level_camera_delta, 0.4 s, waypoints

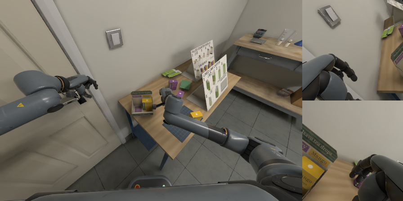R 78 498 457, -1 94 35, -7 -35 93, 60, tips 17 8 123, 27 85 124, 6 85 124, -16 85 121. L -313 365 390, 6 97 24, -19 25 -95, 24, tips 17 -19 124, 26 -74 125, 6 -44 75, -13 -41 67. Base. Camera 638, 0 75 66, 100 0 0

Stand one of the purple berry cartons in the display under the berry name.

R567499638490502500502t500499500i500502500m500501500r500502500 L499500501500500500499t500500500i499500500m500500500r500500500 B500500500
